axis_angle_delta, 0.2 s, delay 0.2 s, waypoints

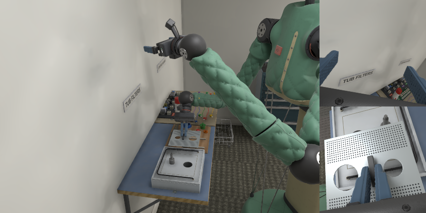R 647 -84 153, 23 57 -79, 92 -39 -1, 9. L 782 116 698, 38 -92 -7, -91 -39 13, 110. Camera 936 1117 884, -12 -90 -41, -98 17 -7

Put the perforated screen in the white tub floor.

right position: 2.4 4.4 0.5; rotation: 0.68 -0.73 -0.05 0.4; gripper: 0.0
left position: 0.0 0.1 0.0; rotation: 0.39 -0.91 0.15 0.1
